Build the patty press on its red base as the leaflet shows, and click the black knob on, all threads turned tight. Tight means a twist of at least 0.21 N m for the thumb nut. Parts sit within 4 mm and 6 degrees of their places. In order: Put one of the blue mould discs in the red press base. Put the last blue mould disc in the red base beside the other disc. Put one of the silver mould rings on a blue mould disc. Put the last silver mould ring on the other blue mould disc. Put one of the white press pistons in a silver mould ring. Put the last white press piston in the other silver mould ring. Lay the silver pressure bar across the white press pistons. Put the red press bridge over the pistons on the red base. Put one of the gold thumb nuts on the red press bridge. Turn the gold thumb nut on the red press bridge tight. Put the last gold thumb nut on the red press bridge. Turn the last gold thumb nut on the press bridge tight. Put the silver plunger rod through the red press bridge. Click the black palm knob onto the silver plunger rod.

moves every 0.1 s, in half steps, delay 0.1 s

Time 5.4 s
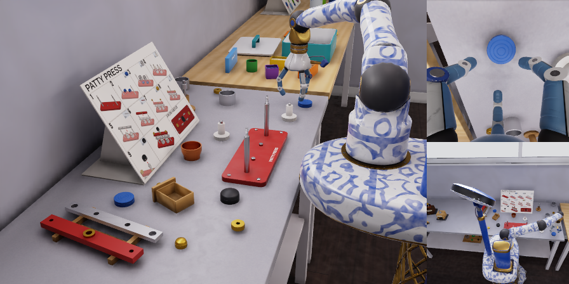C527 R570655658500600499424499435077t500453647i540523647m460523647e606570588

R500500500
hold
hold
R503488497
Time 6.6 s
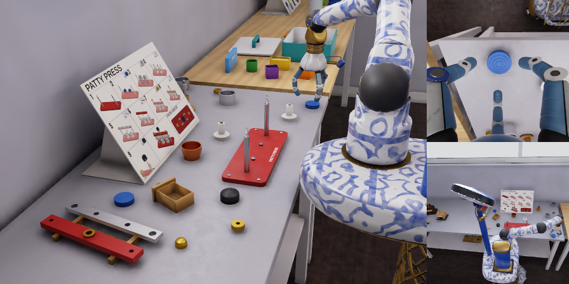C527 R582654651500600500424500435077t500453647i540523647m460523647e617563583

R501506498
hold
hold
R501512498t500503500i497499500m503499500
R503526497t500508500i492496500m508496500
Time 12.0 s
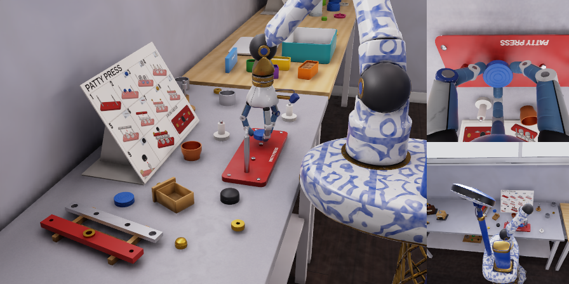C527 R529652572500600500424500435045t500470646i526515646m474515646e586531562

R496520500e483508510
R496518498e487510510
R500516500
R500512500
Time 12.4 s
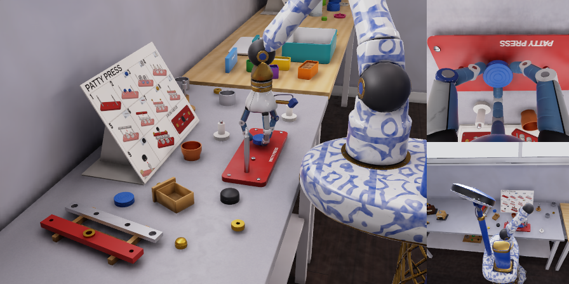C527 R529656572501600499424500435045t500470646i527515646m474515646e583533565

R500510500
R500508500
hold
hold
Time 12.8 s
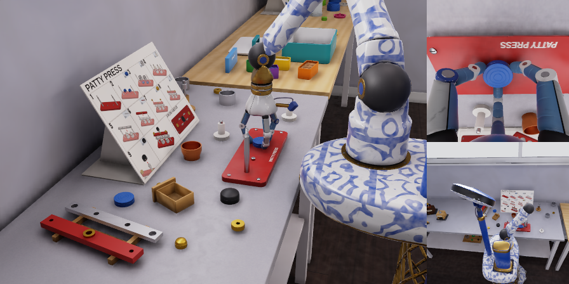C527 R529658572500600499424500435045t500470646i527515646m474515646e582534566

hold
R501502498t500504499i494497498m506497498
R501504498t500501500i499500500m501500500
Rt500499500i501500500m499500500
R500498500t500498500i501501500m498501500
R500484500t500498500i502501500m498501500
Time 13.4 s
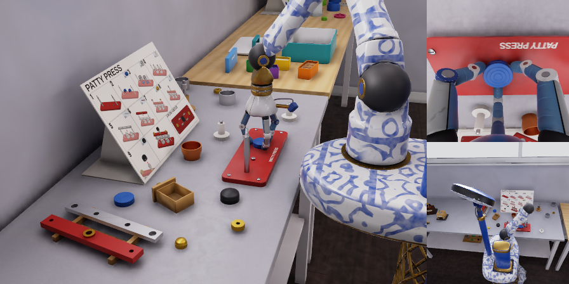C527 R529659571500600499424500435047t500469647i528516647m473516647e582535566

R500468500t500497500i502501500m498502500
R500452500t500492500i507504500m493504500
R499444502502500501500t500487500i511507500m489506500
R500452500m490505500
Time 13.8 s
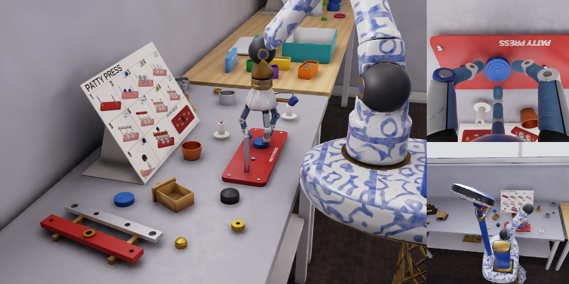C527 R529653571500600500424500435055t500464647i531517647m470518647e585532563

R501466498
R500484500
hold
hold
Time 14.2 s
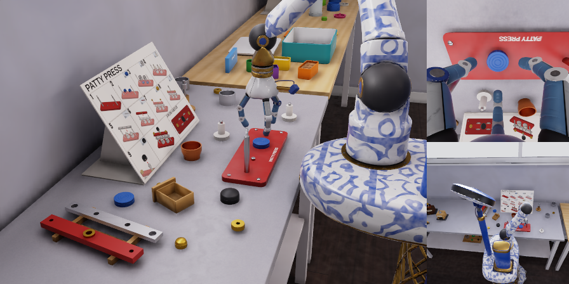C527 R529645571500600501424500435076t500454647i540523647m460523647e588528559

R499480497
R497460492e509480471
R493440475e508470454
R485430457e508466443
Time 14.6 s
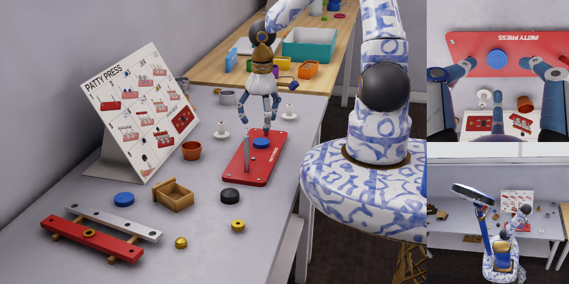C527 R528641571500600500424500435077t500454647i540523647m460523647e590526556

R477428435e504464432
R473432418e497468428
R470440410e492472430
R470452414e492480441
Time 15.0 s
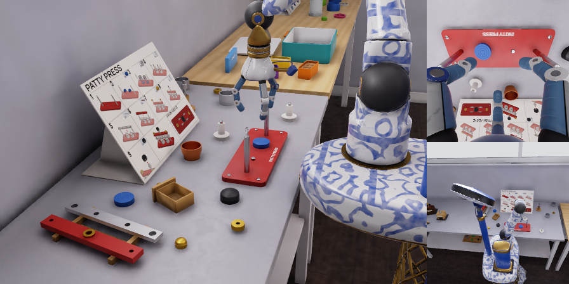C527 R524626558500600501424501435077t500454647i540523647m460523647e590518541

R477466435e492488460
R485480457e496494479
R494490478e499498493
hold
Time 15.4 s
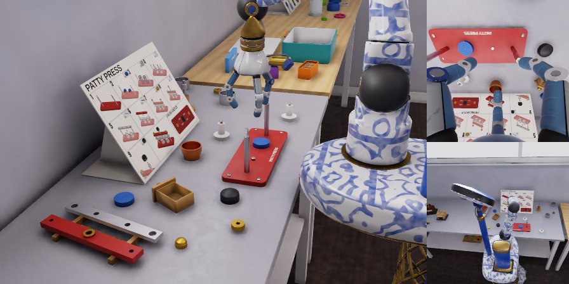C527 R519618544500600501424501435077t500454647i540523647m460523647e589515531

hold
hold
R497498501
R488488504504500502500
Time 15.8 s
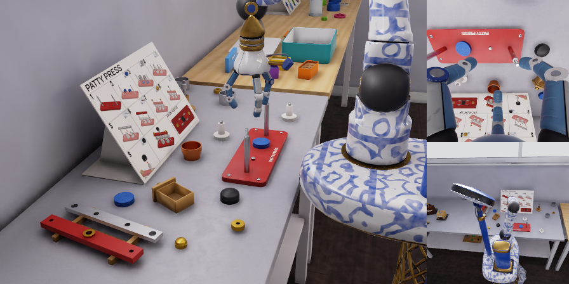C527 R519618543500600500424500435077t500454647i540523647m460523647e589515531

R473470508510502506500
R454448512517502511500e492490451
R436430513524504514500e483488430
R418420506528502516500e471492417
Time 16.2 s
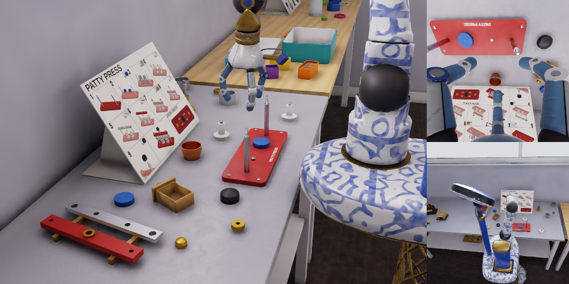C527 R513612545496600507424501435077t500454647i540523647m460523647e588514526

R404416491533500515500e456496407
R389422475533498514500e438506402
R377444457532496511500e417518402
R367480440526494506500e398532411
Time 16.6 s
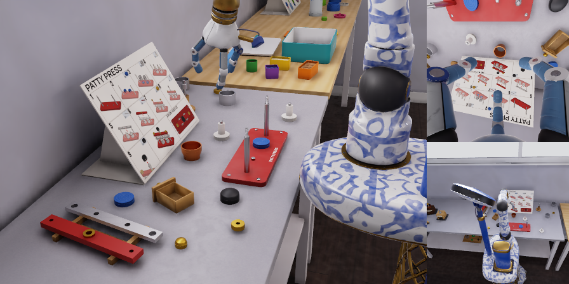C527 R494594544485595529423507437077t500454647i540523647m460523647e579513507

R361520427519490501500e382546429
R364566421510490496500e371562452
R374608421499490491500e368576475
R389640427489492489500e369586499
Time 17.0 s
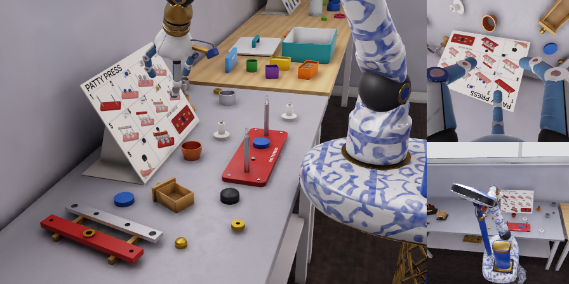C527 R466596530484590541426517434077t500454647i540523647m460523647e554523491

R408656435479496487500e379592522
R430658444470500488500e394594543
R448650453465504490500e413590555
R461630463464506494500e430580560
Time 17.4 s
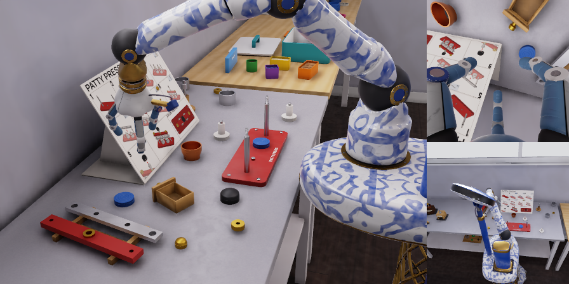C527 R446627515493595530430517431077t500454647i540523647m460523647e528543494

R471606471465508495500e446572558
R478580480469510496500e461560553
R484556487475508498500e476544544
R492532493483506500500
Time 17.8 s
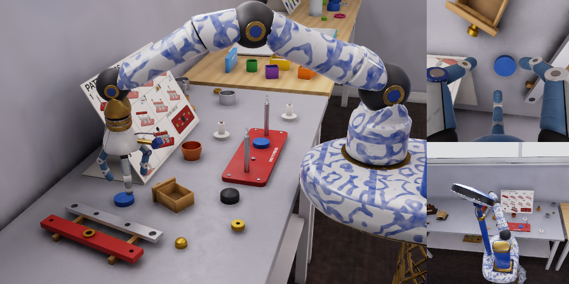C527 R440651508500600508426505433077t500454647i540523647m460523647e516559505

R497514497
hold
hold
R496510500t500501500i499499500m501500500
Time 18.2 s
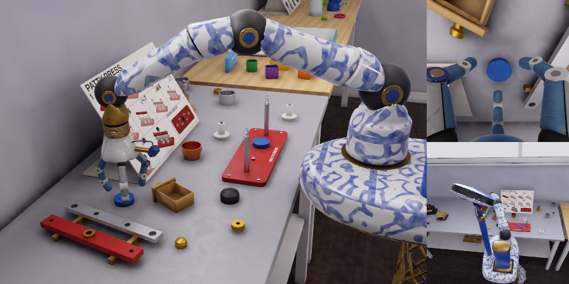C527 R438655507500600501424501434077t500454647i540523647m460523647e514563508

R494522500t500507500i494496500m506497500
R494528500t500512500i490494500m510494500
R496524500t500512500i490494500m510494500
R498516499t500512500i489494500m511494500
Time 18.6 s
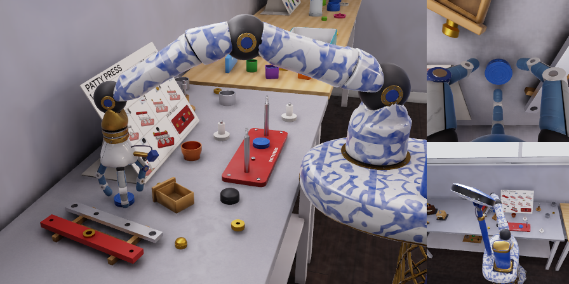C527 R437659507500600500425501434065t500460647i535520647m465520647e513566508

Rt500512500i489494500m511494500
Rt500503499i496498499m504498499
R502502501t500505498i493496497m508496497
Rt500508497i489493495m512493495
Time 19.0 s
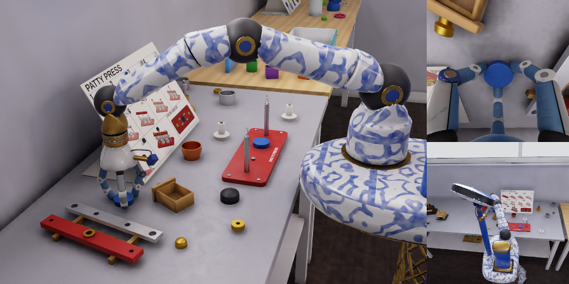C527 R437661507500600500425500434046t500470647i527516648m472516648e512567508

Rt500508497
Rm510494496
hold
R500496500
R500480500
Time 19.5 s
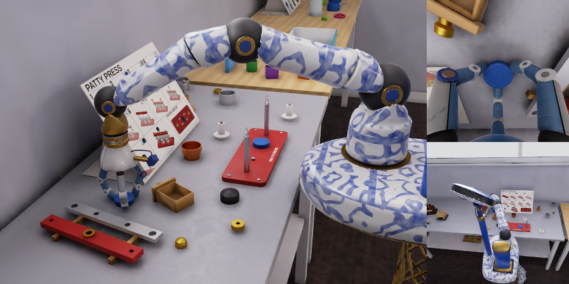C527 R437661507500600500425500434045t500470646i527515647m473515646e512567508

R502460501
R510436508
R519420516
R533418531
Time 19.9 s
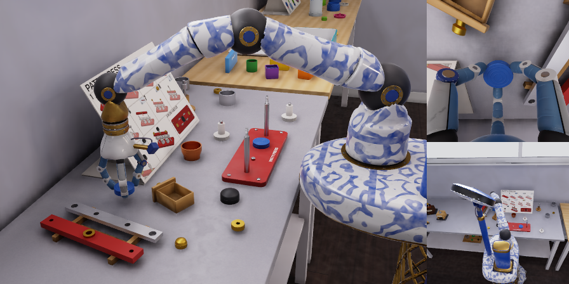C527 R438651508500600500424500434045t500470646i527515647m473515646e514562509

R547426543
R565438559
R578446568
R586458576
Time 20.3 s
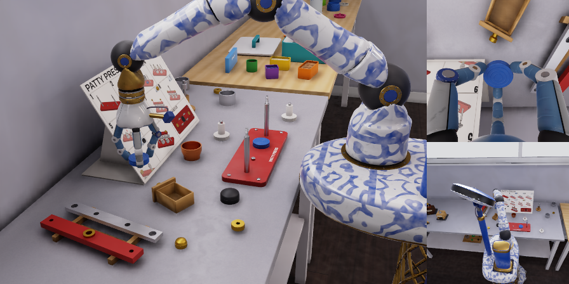C527 R449637518499600500424500434045t500470646i527515647m473515646e524546513

R593468581
R596474582
R599478581
R601480575
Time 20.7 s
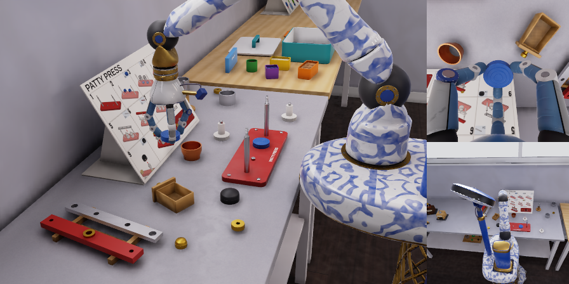C527 R469630535499600500425500434045t500470646i527515647m473515646e538532520

R606480569
R612478560
R615478547
R612482528
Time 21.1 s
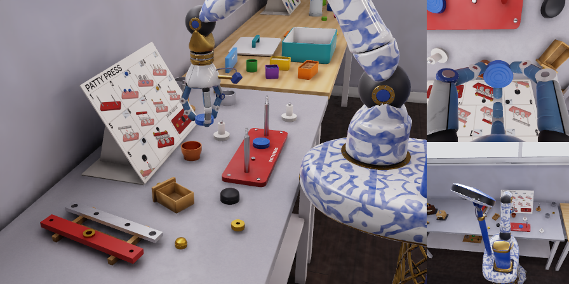C527 R491626548499600500425500434045t500470646i527515647m473515646e554522523

R605490512
R592506501
R579526497
R562554497
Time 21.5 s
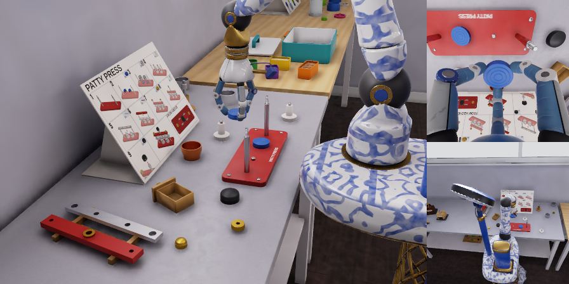C527 R512626551499600500425500434045t500470646i527515647m473515646e569516520

R546576497
R531590498500498500500
R520594497
R509576499500500500500
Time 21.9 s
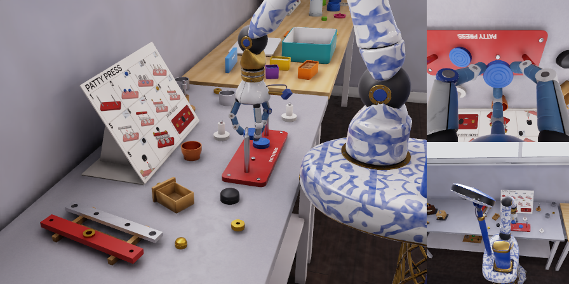C527 R521642550500600500425500434045t500470646i527515647m473515646e567517522

R504550500
R502522501
R500506500
hold
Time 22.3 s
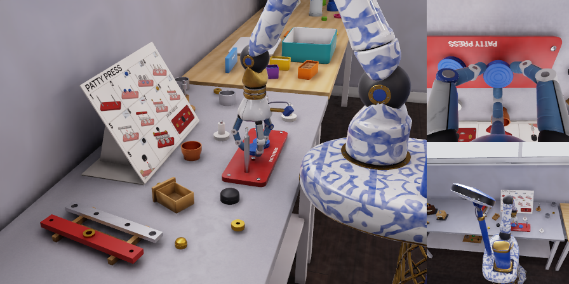C527 R522652550500600500425500434045t500470646i527515647m473515646e559521527

hold
R498506499499500497500
R496514500500500496500
R494516500500500496500
R496516498500500496500
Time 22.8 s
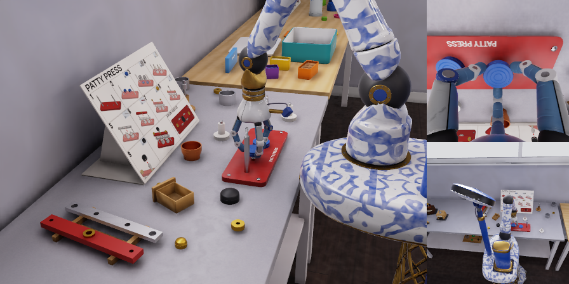C527 R521653550502600500425501434045t500470646i527515647m473515646e557522528

R500514500
R500512500
R500510500
R500508500
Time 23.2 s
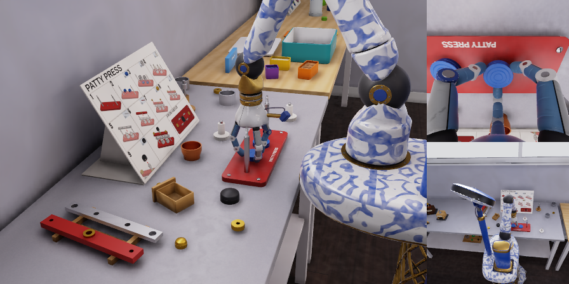C527 R521656550504600500425502434045t500470646i527515647m473515646e554524529

hold
hold
hold
R500502500t500504499i495497498m505497499
R500504500t500501500i499500500m501500500
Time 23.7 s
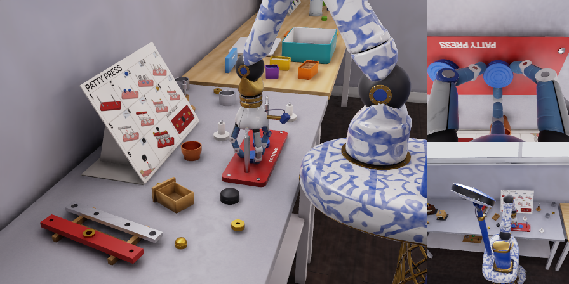C527 R521657550504600500425502434045t500470646i527515647m473515646e553524529

R500504500t500499500i501500500m499500500
R500498500t500498500i501501500m498501500
R500480500t500498500i501501500m498501500
R500456500499502502500t500498500i502501500m497502500
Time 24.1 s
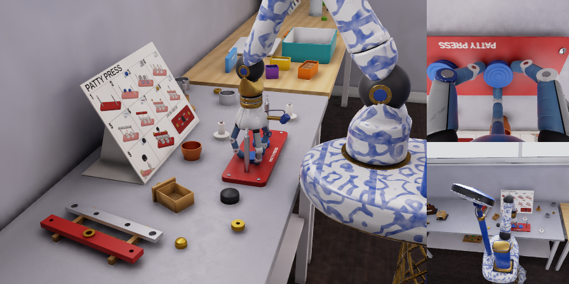C527 R521657550504600500425502434049t500468647i529516647m472516646e553524530

R499424502494506510500t500492500i507504500m493504500
R497402507487512521500t500487500i511507500m488507500
R489398517484518528500t500484500i514508500m486508500
R480406529482522529500m490506500
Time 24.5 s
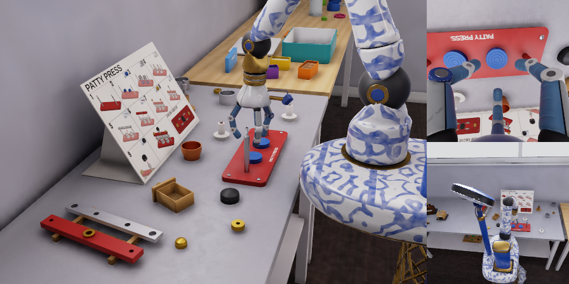C527 R520641551493600494421491439069t500458647i537521647m463521646e566518526

R466428542484522524500
R456454556487520516500
R446482564492518510500t500499500
R445502566498516506500
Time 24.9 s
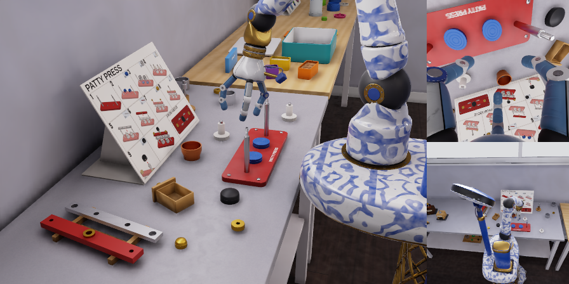C527 R512627560477596487416474453086t500449647i544525647m456525646e574515525

R459518548499512502500
R479524526500508500500e468514520
R492518510
R497506503502502501500
